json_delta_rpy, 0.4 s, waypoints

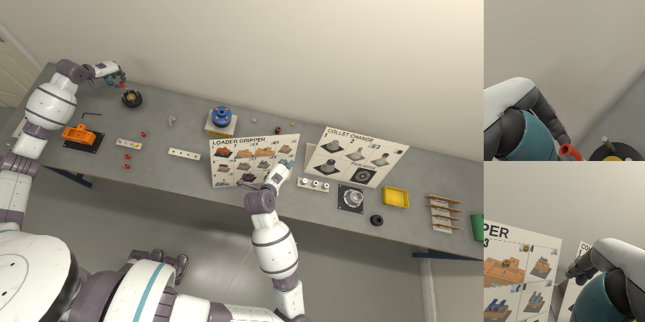R 568 -518 246, 30 -17 -94, 81 -48 35, 119, tips 21 -14 152, 30 130 154, 6 130 155. L 908 348 148, 17 -5 -98, -93 32 -17, 5, tips 22 -40 154, 24 -74 155, 9 -56 79. Base. Camera 231 -329 1169, 37 -3 -93, 20 -97 11

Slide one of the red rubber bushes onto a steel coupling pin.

{"right": {"position": {"x": -0.7, "y": 0.4, "z": 0.3}, "rotation": {"roll": 0.1, "pitch": -0.1, "yaw": 0.1}, "thumb": {"thumb_x": -0.1, "thumb_y": 0.1, "thumb_z": 0.0}, "index": {"index_x": 0.0, "index_y": -0.1, "index_z": 0.0}, "middle": {"middle_x": 0.0, "middle_y": -0.1, "middle_z": 0.0}}, "left": {"position": {"x": 11.8, "y": -3.0, "z": -17.2}, "rotation": {"roll": 0.3, "pitch": 0.2, "yaw": -2.1}, "grip": 0.00, "thumb": {"thumb_x": 1.7, "thumb_y": -11.0, "thumb_z": -2.7}, "index": {"index_x": 0.5, "index_y": 10.5, "index_z": -3.1}, "middle": {"middle_x": 0.0, "middle_y": 0.0, "middle_z": -0.1}}, "base": {"forward": 0.0, "left": -0.1, "turn_left": 0.0}}
